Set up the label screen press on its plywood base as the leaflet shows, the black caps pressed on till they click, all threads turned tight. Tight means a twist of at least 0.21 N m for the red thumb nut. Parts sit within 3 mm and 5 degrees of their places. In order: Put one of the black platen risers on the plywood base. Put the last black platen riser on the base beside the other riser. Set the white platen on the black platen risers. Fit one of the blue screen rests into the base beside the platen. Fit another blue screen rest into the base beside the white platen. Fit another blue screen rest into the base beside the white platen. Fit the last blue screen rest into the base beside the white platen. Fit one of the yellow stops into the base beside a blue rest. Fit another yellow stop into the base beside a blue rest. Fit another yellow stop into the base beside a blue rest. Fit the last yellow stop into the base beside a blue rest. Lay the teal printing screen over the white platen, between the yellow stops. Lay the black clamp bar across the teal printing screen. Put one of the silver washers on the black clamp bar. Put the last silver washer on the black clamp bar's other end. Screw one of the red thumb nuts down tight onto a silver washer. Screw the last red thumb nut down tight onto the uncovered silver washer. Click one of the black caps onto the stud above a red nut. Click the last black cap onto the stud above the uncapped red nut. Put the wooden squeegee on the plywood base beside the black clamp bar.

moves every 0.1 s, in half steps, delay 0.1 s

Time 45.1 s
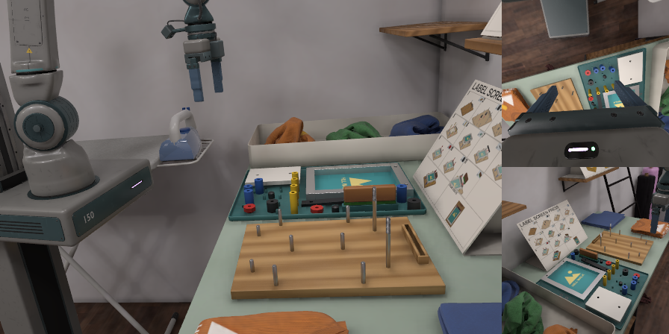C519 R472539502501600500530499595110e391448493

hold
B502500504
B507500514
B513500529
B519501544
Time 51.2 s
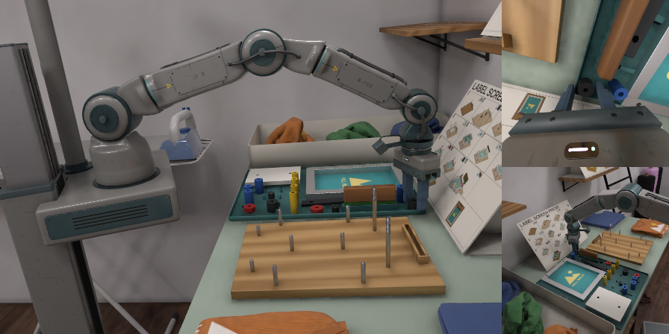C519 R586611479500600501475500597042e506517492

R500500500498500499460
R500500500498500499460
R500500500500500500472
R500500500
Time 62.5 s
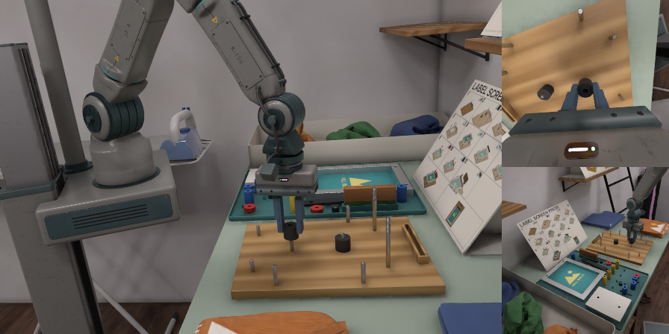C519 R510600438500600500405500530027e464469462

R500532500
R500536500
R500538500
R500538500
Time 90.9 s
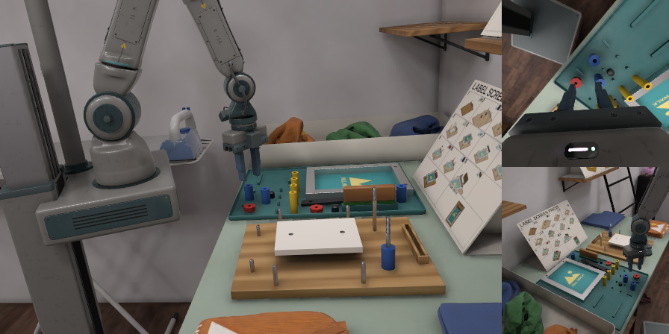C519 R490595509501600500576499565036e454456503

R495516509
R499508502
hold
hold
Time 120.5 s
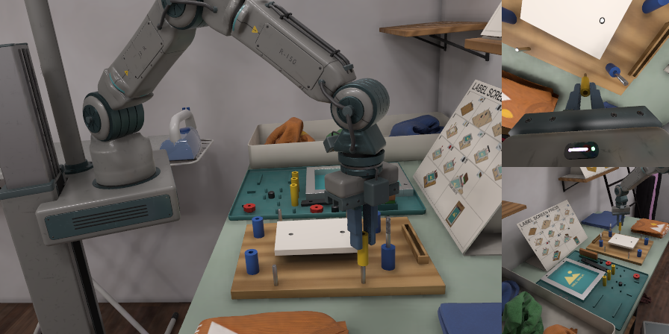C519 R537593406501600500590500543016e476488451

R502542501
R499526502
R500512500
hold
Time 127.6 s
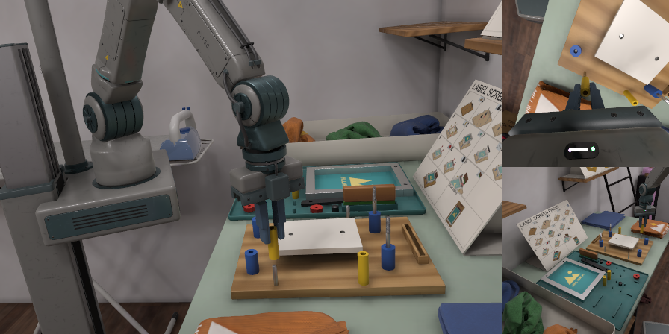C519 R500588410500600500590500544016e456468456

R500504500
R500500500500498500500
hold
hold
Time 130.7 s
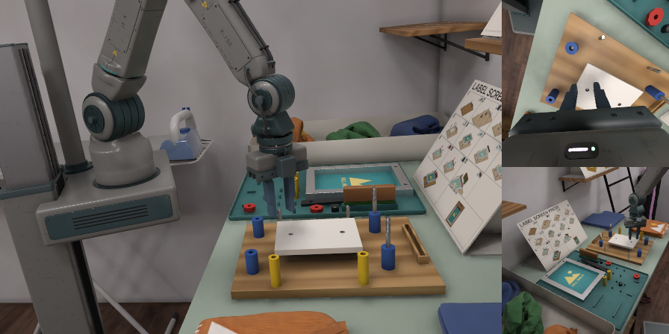C519 R507592447501600500590500545030e460463472

R523498616
R520500616
R520500616
R523498616
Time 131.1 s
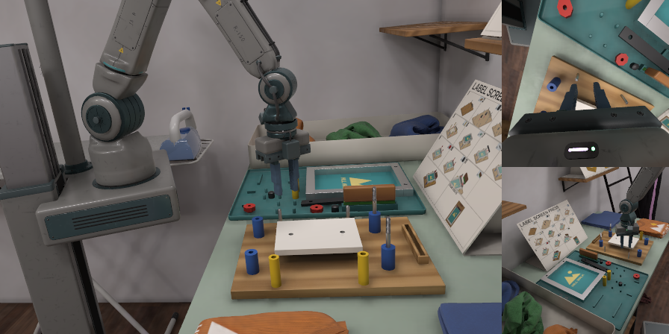C519 R512592473500600500589500545030e462461485

R523498616
R521500615
R521500612
R521500606
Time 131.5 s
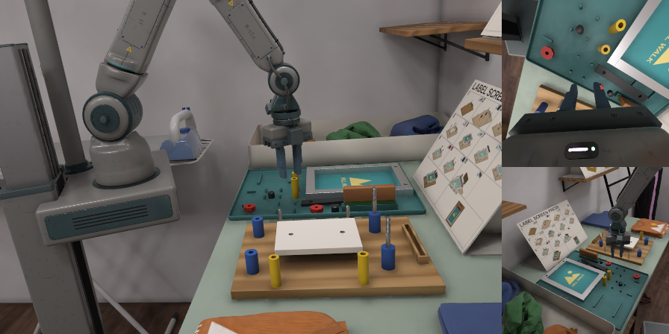C519 R517591499501600500589500545030e464461497

R517506584
R509518550
R504520522
R502514507
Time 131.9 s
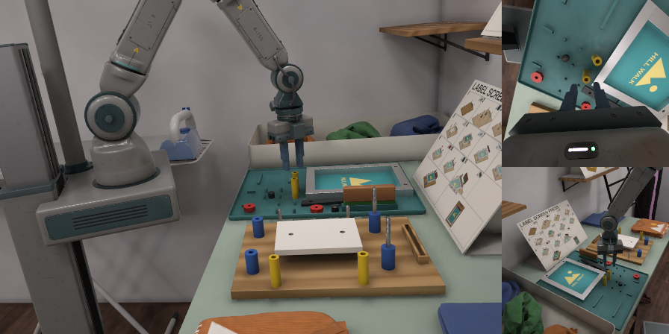C519 R519594514500600500589500545030e467463507

hold
hold
hold
R500526500
R500550500
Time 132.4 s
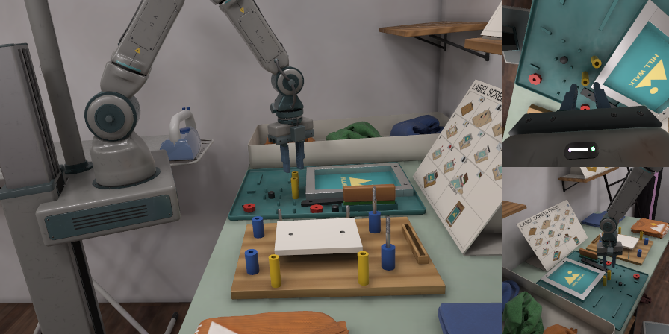C519 R520595515501600500589499545030e469464507

R500550500
R500534500
R500520500
R500512500
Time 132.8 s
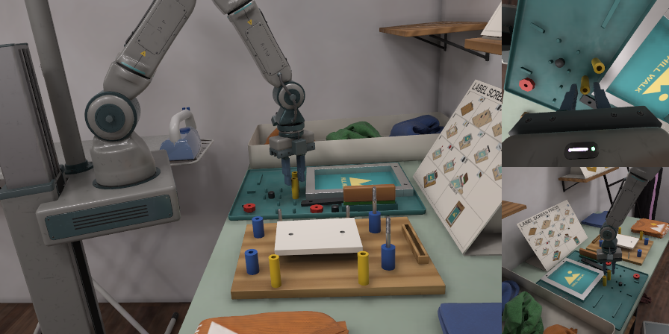C519 R520604515500600500589500545030e475469508

hold
hold
R500500500500500500470
hold
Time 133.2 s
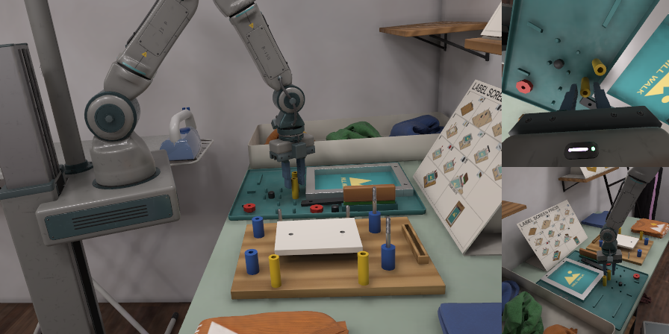C519 R520606515501600500589499545030e476470508

hold
hold
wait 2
R501474498e484484491
R504452493e469472484
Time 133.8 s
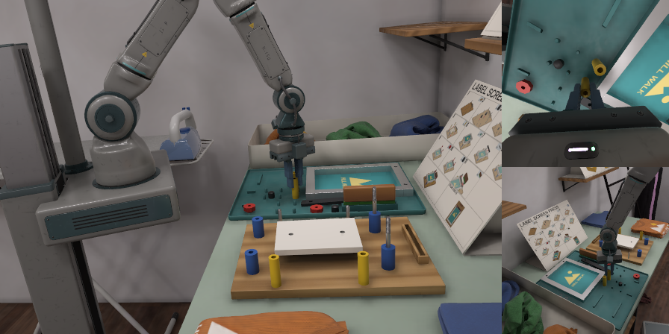C519 R520606515501600500589499545016e476470508

R513452467
R529466437
R541474414500500500500
R548474401
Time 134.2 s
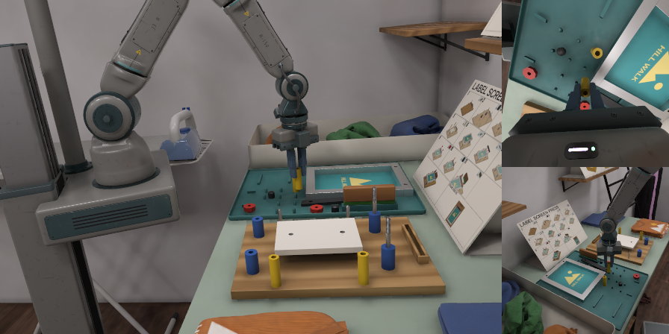C519 R523597508501600500589499545016e472466503

R549474396
R549474396
R548474401
R545476406
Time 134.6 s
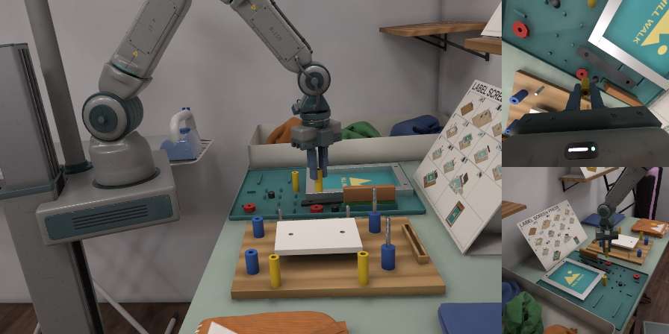C519 R533591486501600500589499545016e473468492

R537480421
R530486439
R521496458e510514474
R515508471
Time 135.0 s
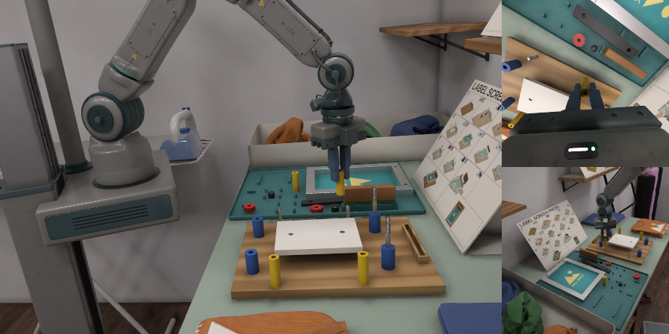C519 R542587468501600500589499545016e476471484

R506512484
R502512494
R500508500
hold
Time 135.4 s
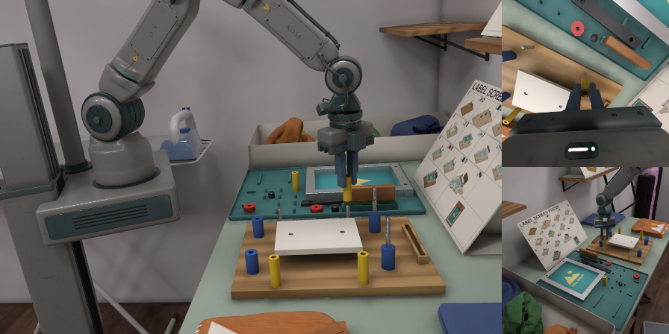C519 R544589464501600500589499545016e478473481

hold
hold
R500506500
R499514502
R499520502
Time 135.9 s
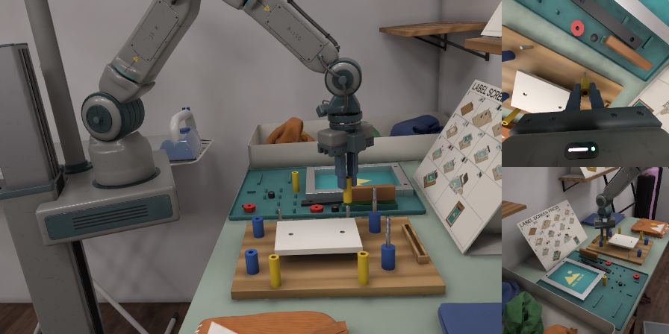C519 R544590464501600500589499545016e478474481

R500522500
R500536500
R500548500
R500542500
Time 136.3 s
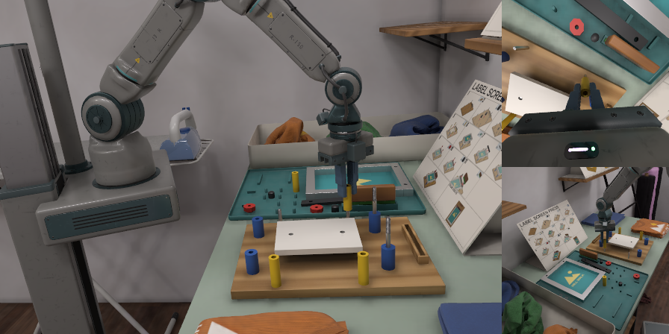C519 R544595464501600500589499545016e481476480

R500526500
R500512500
hold
hold
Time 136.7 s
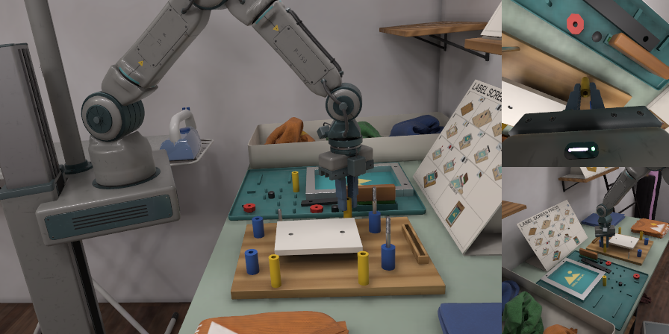C519 R544602464501600500589499545016e484480480

hold
R500500500500498500511
hold
hold
hold
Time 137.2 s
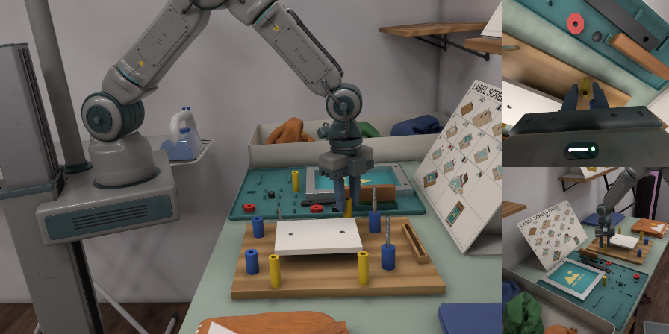C519 R544602464501600500589499546027e484480479

R499484502
R496456507
R488444532500500500503
R473458573
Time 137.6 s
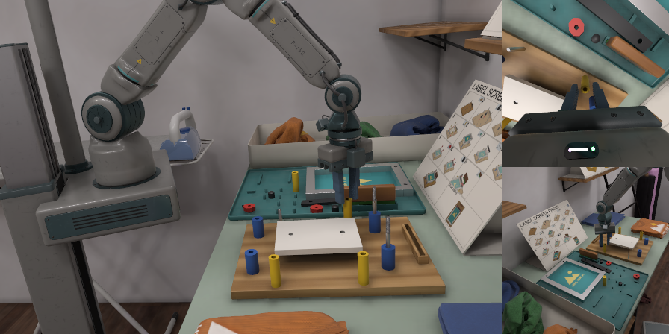C519 R543596465501600500589499546027e482477480

R465478600
R462492610
R459498610
R459498610
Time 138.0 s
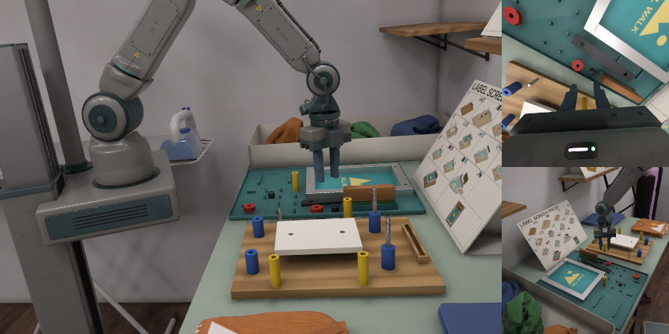C519 R536592487501600500589499546030e475469491

R460498612e479482548
R460498612
R461500604
R464500599
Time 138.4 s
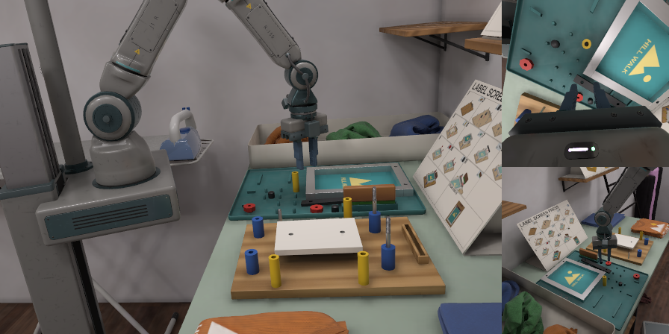C519 R527591511501600500589499546030e471465503

R471506578
R482516548
R493520523
R499514507
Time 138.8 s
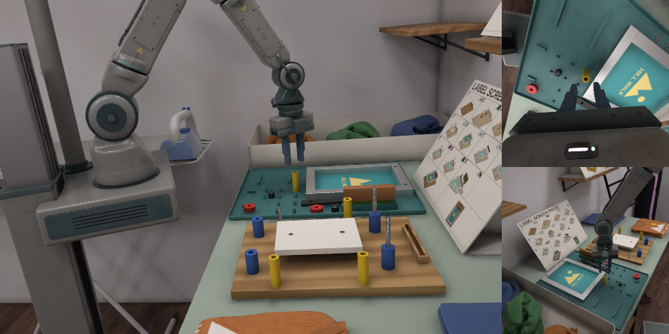C519 R521594526501600500589499546030e468465512

hold
hold
R500500500
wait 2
R500526500
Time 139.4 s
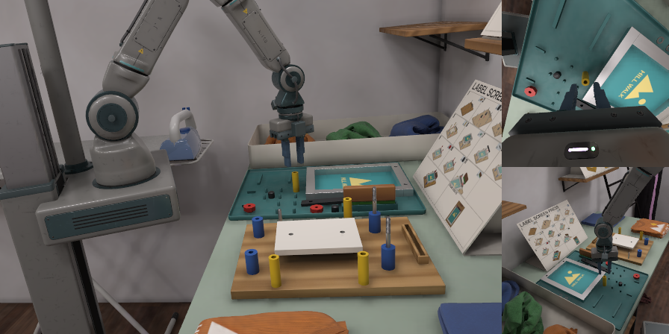C519 R521595526501600500589499546030e469465512

R501550498
R501550498
R500536500
R499520502
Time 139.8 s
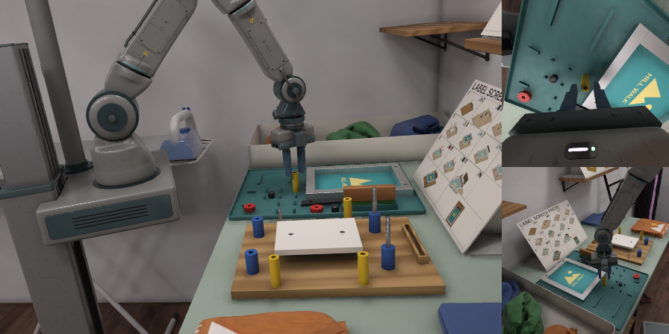C519 R521603526500600500589500546030e475470514

R500512500
hold
R500500500
R500500500500500500470
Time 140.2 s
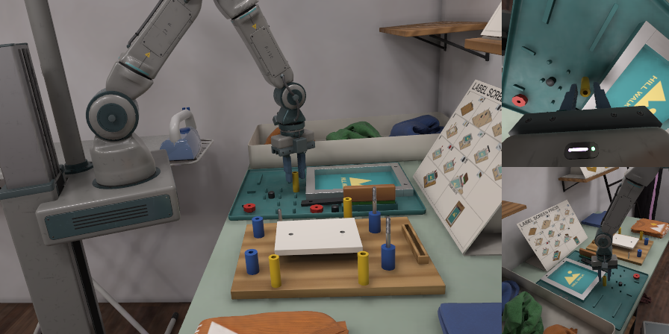C519 R521606526501600500589499546030e477472514

R500500500
hold
hold
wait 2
R500474500
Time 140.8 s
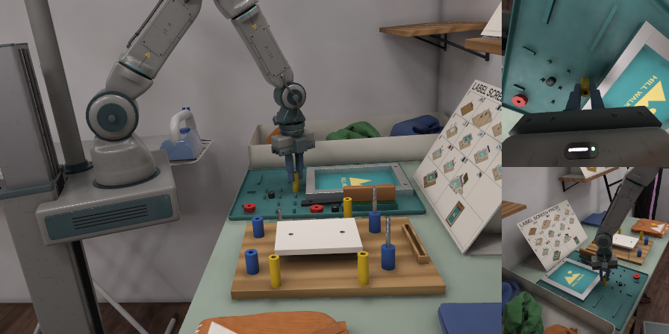C519 R521606526501600500589499546016e477472514

R498450493
R489452461
R480468426
R475474401
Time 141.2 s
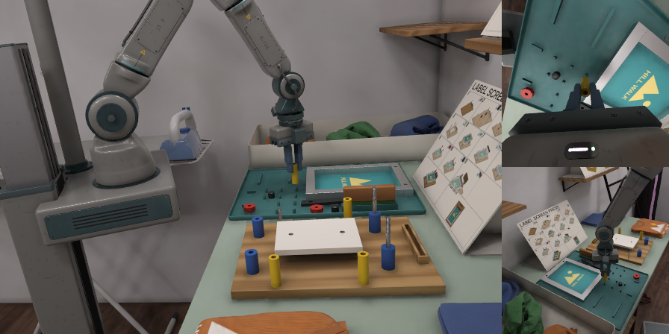C519 R520598523501600500589499546016e471467511

R472474390
R470474386e466476436
R471474384e465480437
R473476386
